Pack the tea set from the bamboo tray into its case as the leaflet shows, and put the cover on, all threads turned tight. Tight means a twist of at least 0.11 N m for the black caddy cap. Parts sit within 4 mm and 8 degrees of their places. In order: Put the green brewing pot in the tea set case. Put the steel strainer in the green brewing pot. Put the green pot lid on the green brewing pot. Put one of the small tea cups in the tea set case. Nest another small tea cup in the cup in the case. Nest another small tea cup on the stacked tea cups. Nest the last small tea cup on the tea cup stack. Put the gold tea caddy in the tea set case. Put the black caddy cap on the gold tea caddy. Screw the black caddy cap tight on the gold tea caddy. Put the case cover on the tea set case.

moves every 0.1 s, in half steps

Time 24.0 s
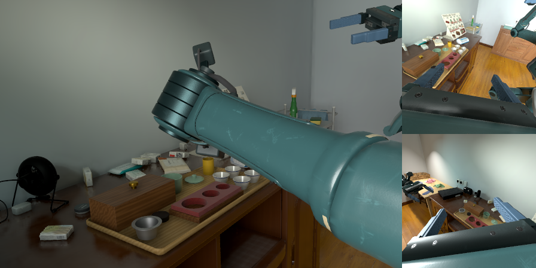C513 R584494462401515498493467594110e659546505 L514537390526536590595509469110e545529281

hold
B504499503
B515496511
B530491521
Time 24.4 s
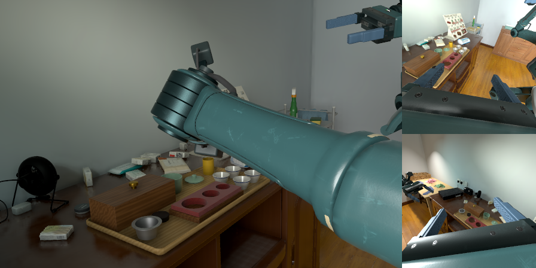C513 R581494464401515496491467594110e656546507 L512537390524535590595509471110e545529282

B543488529
B551486535
B555485538
B555485538
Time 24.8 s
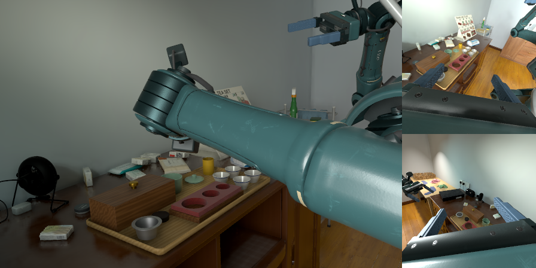C513 R561494479402515485481467592110e633546528 L501537399514536592598509481110e545529293

B550486535
B539489528
B527492519
B512497509
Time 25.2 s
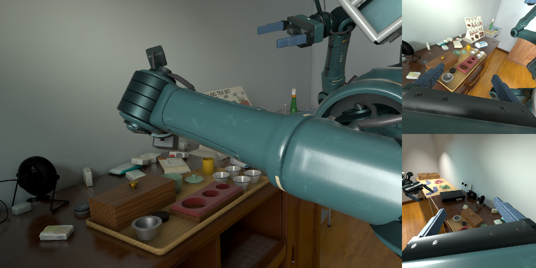C513 R546495489404515478474467591110e611546544 L492537403508536593599509488110e544529303

hold
hold
hold
hold
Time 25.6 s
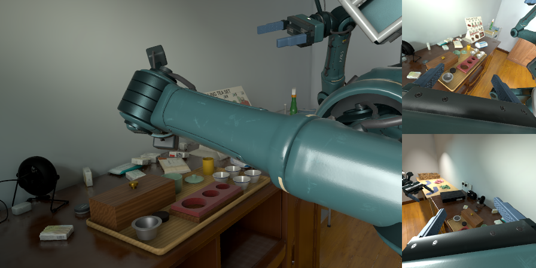C513 R546494488404515478474467591110e611546545 L492537403508536593599509488110e544529303

hold
hold
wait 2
Le496516499
Le493530498
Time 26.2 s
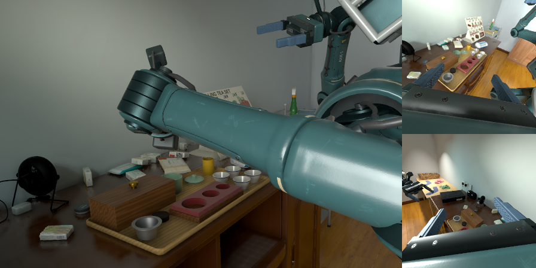C513 R546494488404515478474467591110e611546545 L492537403508536593599509489110e544530303

Le491534499
Le489538499
Re500500500 Le488540502
L500500500e491538503
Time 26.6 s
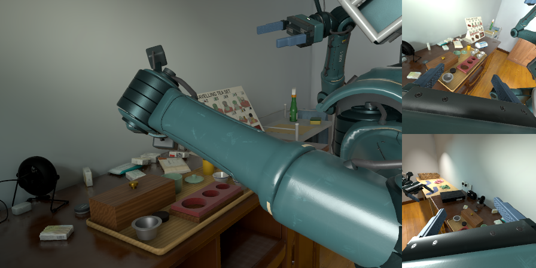C513 R546494488404515478474467591110e611546545 L492537403508536593599509488110e542538303

Re500500500 Le489534504
Le487532506
Le489532506
Le489534506
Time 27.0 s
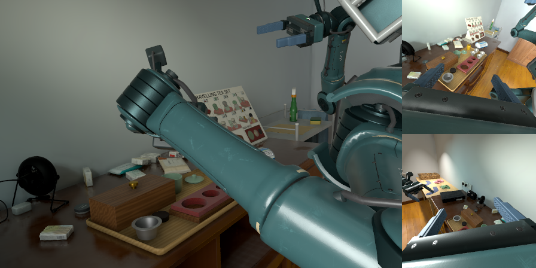C513 R546494488404515478474467591110e611546545 L492537403508536593599509488110e539545304

Le488532508
Le488534508
Le487530511
L499500498e489534510
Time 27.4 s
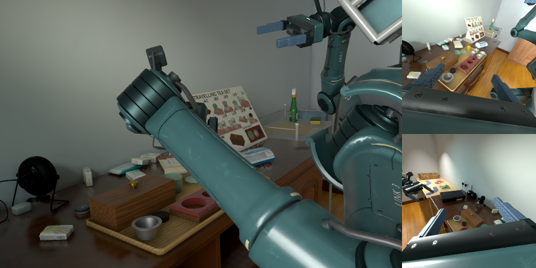C513 R546495488404515478474467591110e611546545 L492537403508536593599509488110e537552306

Le487534513
Le487532513
Le484532516
Le486534515
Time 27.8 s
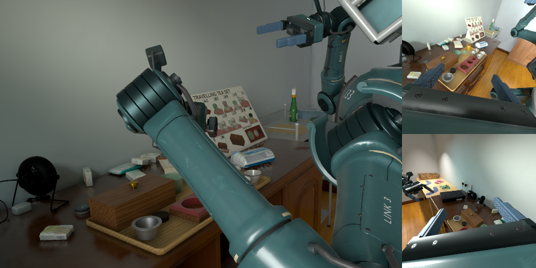C513 R546495488404515478474467591110e611546545 L492537403508536593599509488110e533559309

Le485532518
Le484534520
Le481540525
Le480540528
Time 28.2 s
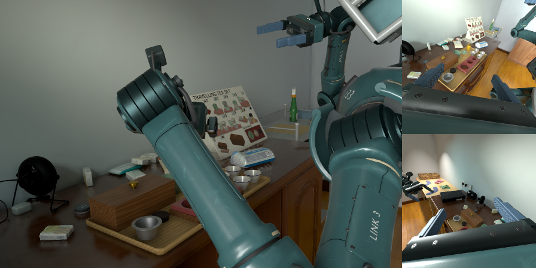C513 R546494488404515478474467591110e611546545 L492537403508536593599509488110e530567314

Le482536527
hold
hold
hold
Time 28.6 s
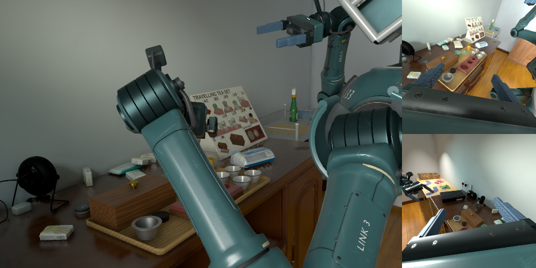C513 R546494488404515478474467591110e611546545 L492537403508536593599509488110e527571318

hold
R489516506499500496482 L496510508499494498482
R475534513497502492500 L492520520494486496500e514488485
R458558521498504488500 L484534533491478492500e518468473
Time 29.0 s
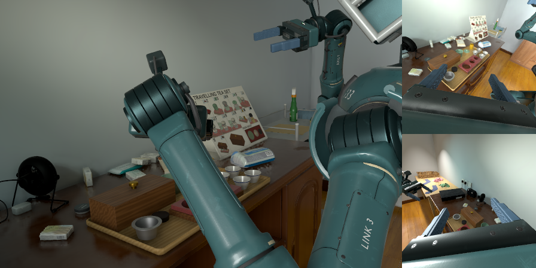C513 R542499490404519478474469591093e611548545 L491540406502538592600507495093e529570316

R448576526497504484500 L479546543487472492500e517454469
R440584529495504480500 L478552546486468490500e509452476
R439586532495504480500 L478552548486466490500
R439586532495504480500 L478552546486466490500
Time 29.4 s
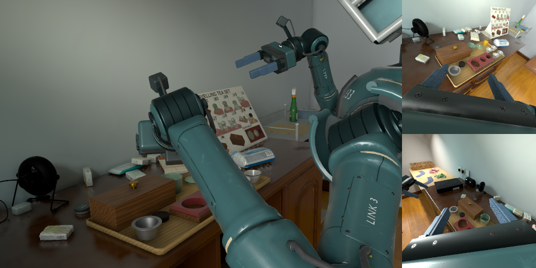C513 R529517496407531480472476593092e612558543 L486551416484548586598500518092e530560311

R441586531495506480500 L478552546486468490500
R441584531497506480500 L478552546486468490500
R441584531498504482500 L480552545486466490500
R441586531496504482500 L480552545486466490500
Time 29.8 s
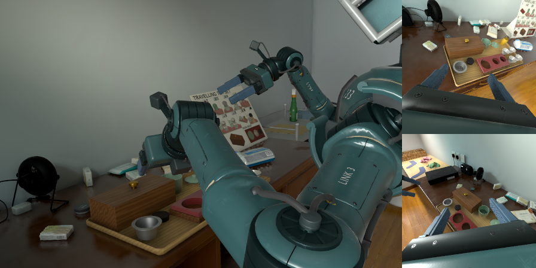C513 R518533502411542482472482594092e610564540 L482561424470558576592497539092e522547313

R441586531495506480500 L480552545486466490500
R440584529495506480500 L481550544486468490500e428426561
R442584528496504482500 L481550544486468490500e427438578
R443586530495504480500 L482552546486468490500e428446592
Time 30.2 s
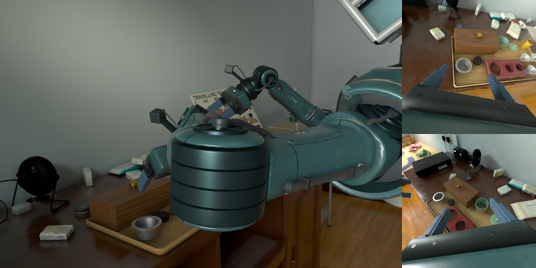C513 R503554510418555484474490596092e606569537 L477574435457569558578496563092e506531326

R441584531495506480500 L481550544487466492500e434454599
R440582529496506482500 L484548539487468492500
R442582528498504482500 L486542534489472491500
R448576526498504482500 L489530525491480492500
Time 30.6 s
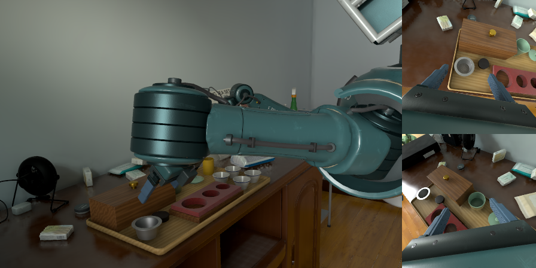C513 R492570516426565484476496597092e598570533 L474583442450576542563499577092e494523347

R455564524497504484500 L494518515494488496500
R468544517497504491500 L498508507
R480528511498502494500
R491512505
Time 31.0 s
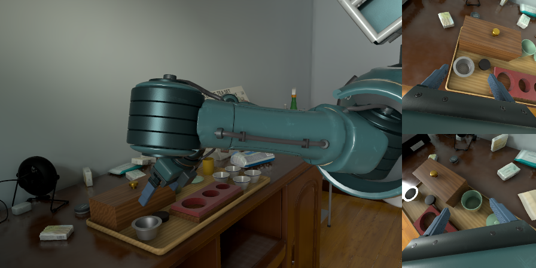C513 R484582520432571484478500598092e592570529 L473585444449578537559500581092e492522352

hold
hold
hold
hold
R492510501 L489516504
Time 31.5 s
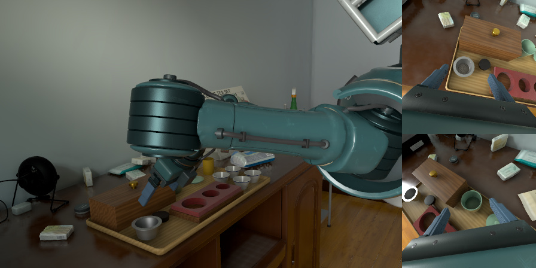C513 R484582520431571485478500598092e591570529 L473585445449578538559500581092e492522352

R485520499 L479530507
R478534497 L477534508
R476538498501500502500 L484528508
R480530498 L491516505
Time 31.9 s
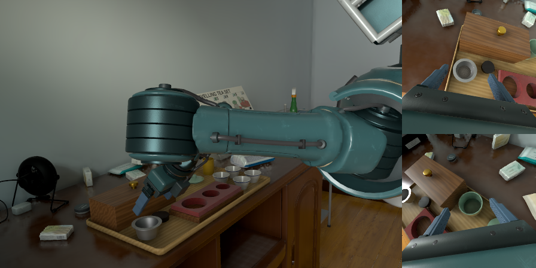C513 R479589520431571485478500598092e589571526 L469592446450578537559500581092e491525354

R487518500
R494508500
hold
hold
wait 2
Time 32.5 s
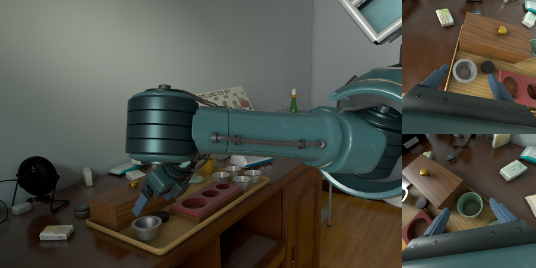C513 R478590520431570485478500598092e588572525 L469592446449578537559500581092e491525355

R490514497
R481528494
R477536493
R479536494
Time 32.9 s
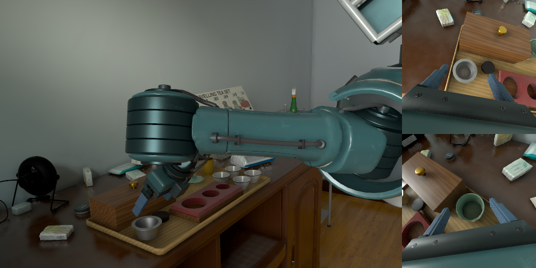C513 R474595519431570485478500598092e585573523 L469592446449578537559500581092e491525355

R486532496
R490524497
R496512499
hold
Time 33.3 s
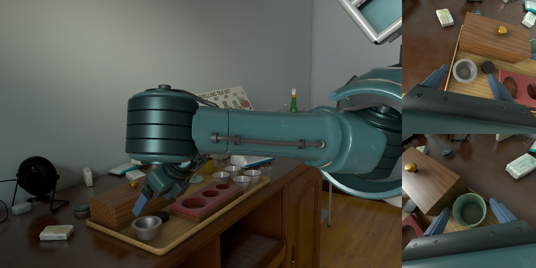C513 R472600519431570485478500598092e584574521 L469592446449578537559500581092e491525355

hold
R500500500500500500472
hold
hold
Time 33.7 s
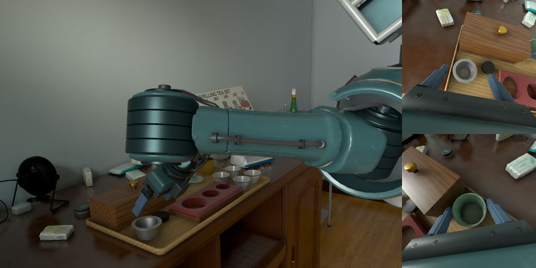C513 R472600519431570485478500598075e584574521 L469592446449578537559500581092e491525355

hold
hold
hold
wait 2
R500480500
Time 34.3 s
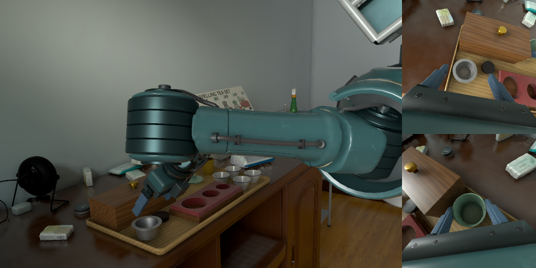C513 R472600519431571485478500598071e584574521 L469592446449578537559500581092e491525355

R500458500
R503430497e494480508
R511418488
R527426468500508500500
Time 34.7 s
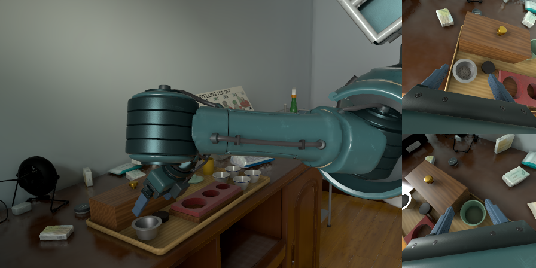C513 R473587517431570485478499598072e583570523 L469592446449578537559500581092e491525355

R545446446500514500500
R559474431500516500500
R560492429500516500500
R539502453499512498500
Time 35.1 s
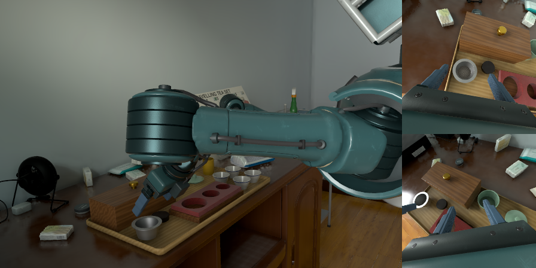C513 R484580504429570493489499599064e589573526 L469592446449578537559500581092e491525355

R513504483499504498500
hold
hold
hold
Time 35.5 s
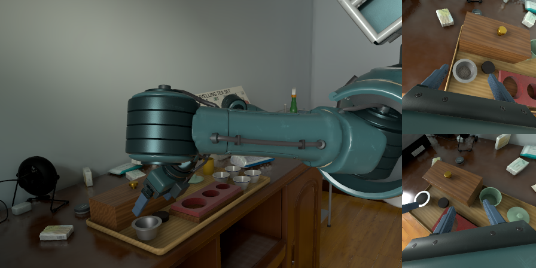C513 R486580502429571494491499600064e589574525 L469592446449578537559500581092e491525355

R496506512500496500528
R489516525500490500500
R481528544500484500500
R475538557499478498500
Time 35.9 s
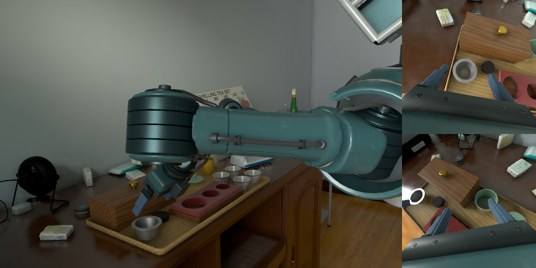C513 R484584507430571489484499599086e590573526 L469592446449578537559500581092e491525355

R476538559499478498500
R479532550500480500500
R486522534501486502500
R491514522500492500500
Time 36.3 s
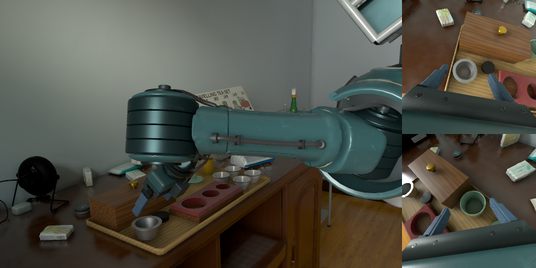C513 R479591518433571479470500595092e589572526 L469592446449578537559500581092e491525355

R497506510500496500500
R499502503
hold
hold
hold
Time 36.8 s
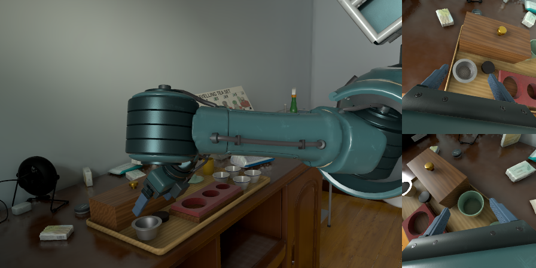C513 R479591519433571478468500595092e588571526 L469592446449578537559500581092e491525355

R489512498
R479526494502500499500
R475534494
R479536494
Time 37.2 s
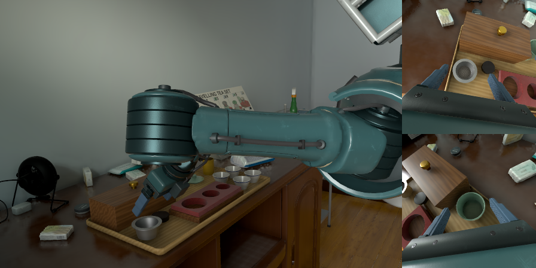C513 R475596518433571478468499595092e585572523 L469592446449578537559500581092e491525355

R486532496
R490526497
hold
R498504501
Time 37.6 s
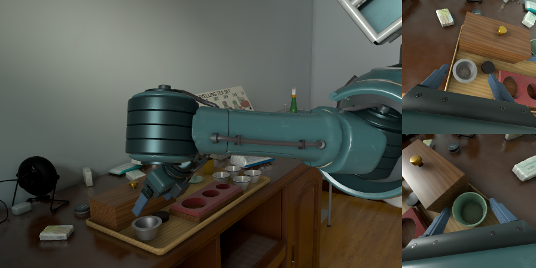C513 R473601518433571479469499595092e583573521 L469592446449578537559500581092e491525355

R500500500
R500500500500500500470
hold
hold
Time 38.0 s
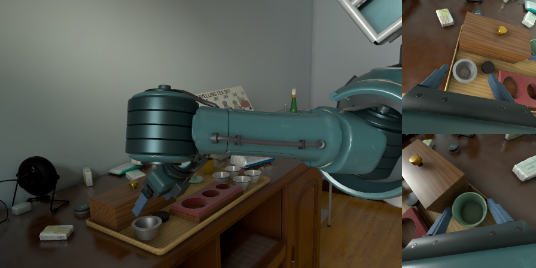C513 R473601518433571479469499595083e583573521 L469592446449578537559500581092e491525355

hold
hold
hold
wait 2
R500480500
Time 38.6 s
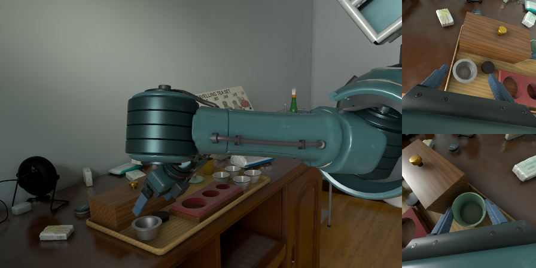C513 R473601518433571479469499595070e583573521 L469592446449578537559500581092e491525355

R500458500
R503430497
R509418489500502500500
R525426468500510500500
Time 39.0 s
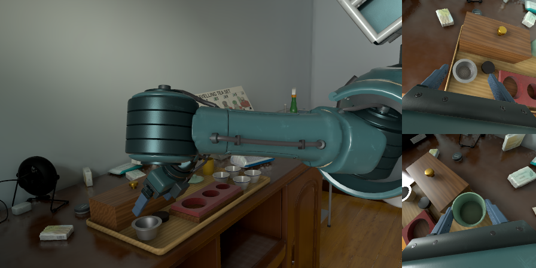C513 R473591517433571479469499595070e583568523 L469592446449578537559500581092e491525355

R544446449500518500500e527512516
R558472434498522501500
R563490425498524501500
R566504420500524500500
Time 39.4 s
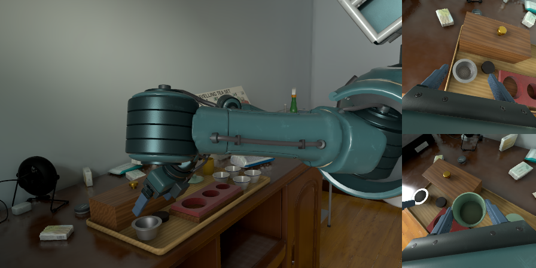C513 R485581503430571489484499599070e590572526 L469592446449578537559500581092e491525355

R566514420500524500500
R559528431497524499500
R548536443497520499500
R534534459500514500500
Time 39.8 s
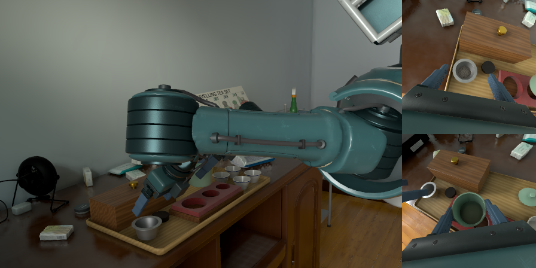C513 R497586488430571501501500600070e593580524 L469592446449578537559500581092e491525355

R519524476500510500500
R509512490
hold
hold
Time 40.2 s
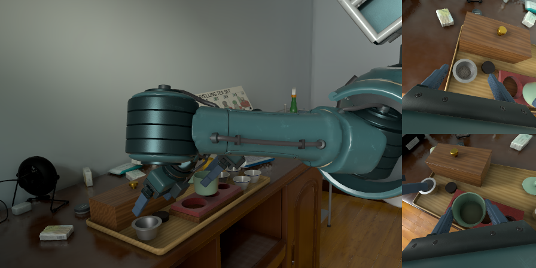C513 R500589485430571504506500600070e594582522 L469592446449578537559500581092e491525355

hold
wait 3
R488502489
R473506477
R464510470
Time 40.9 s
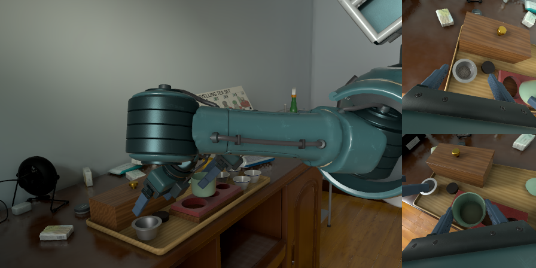C513 R497590483430571504506500600070e591582520 L469592446449578537559500581092e491525355

R464512468
R476516479
R488522489
R497530497
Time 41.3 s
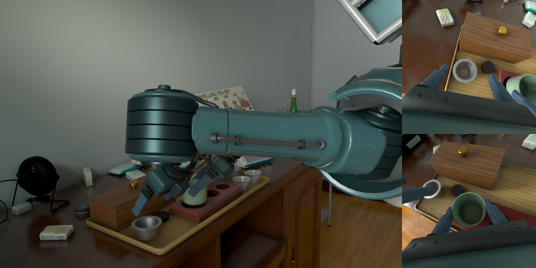C513 R492594478430571504506500600070e587583516 L469592446449578537559500581092e491525355

R500534500
R503530501
R500520500
R500510500
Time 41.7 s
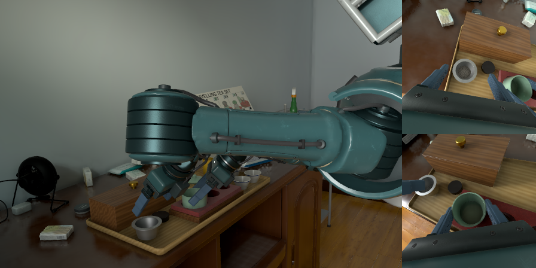C513 R492600478430571504506500600070e589586515 L469592446449578537559500581092e491525355

hold
hold
R502504499500500500514
hold
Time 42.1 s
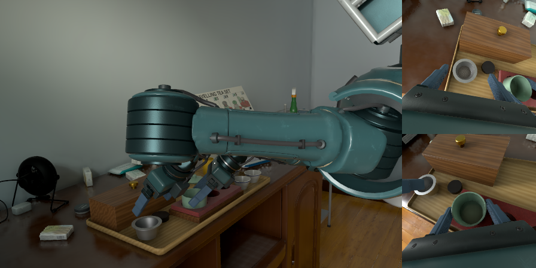C513 R492601478430571504506499600080e589586515 L469592446449578537559500581092e491525355

hold
hold
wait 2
R498482501 L489516499498500501500
R498462501 L479534501
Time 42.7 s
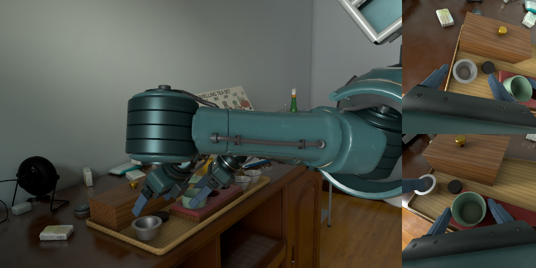C513 R492599478430571504506500600084e589585516 L468593446449578537559500581092e491526355

R499438503 L479544505498500501500
R500424513 L482544508
R502428537499504498500 L488536508
R503446564499506498460 L492528507
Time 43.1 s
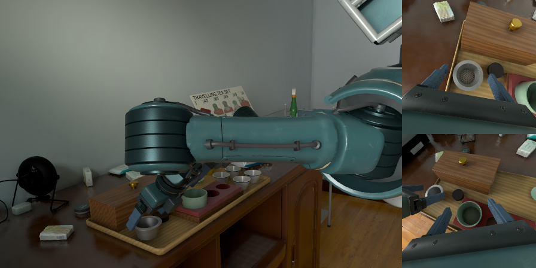C513 R492586480430571504506500600084e585579518 L464602447449578536559501581092e489530358

R503470588499508498460 L497516503
R503490601500510500460
R504498604500512500500
R504502604500512500460
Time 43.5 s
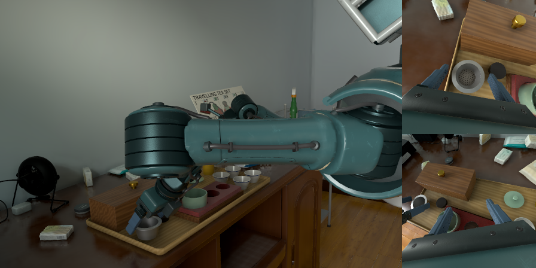C513 R493581502431572510514500599073e591575526 L464604448449578536559501580092e489531359

R503508602500510500463
R505520600501510497500
R505536595502512499500
R504552585500512500500
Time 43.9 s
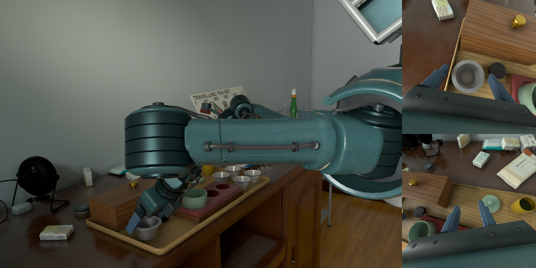C513 R494583522432572514521500598042e598574531 L464604448449578536559501581092e489531359

R504560573500510500500
R503556558500508500500
R502542537500506500500
R503526522
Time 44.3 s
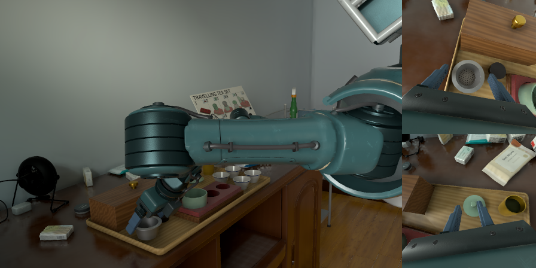C513 R494596537433572519528500596036e603577531 L464604448449578536559501581092e489531359

R501512510
hold
R500500500
L500500500500500500477
